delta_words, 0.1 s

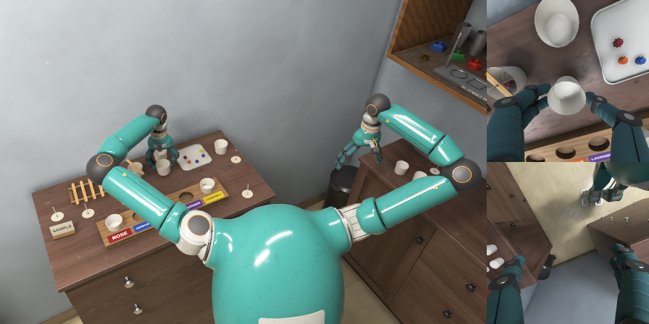R 426 890 953, 0 100 0, -99 0 -15, 126, tips 0 -75 146, 12 74 147, -12 74 147. L -272 1041 1075, 0 100 0, 99 0 12, 49, tips 0 33 146, 12 -33 147, -12 -33 147. Base. Camera 1099, 2 69 73, 100 -4 0

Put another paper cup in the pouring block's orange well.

R near 1 L right 7 up 12 near 50 close 3t500499500i500501500m500501500 B500500500
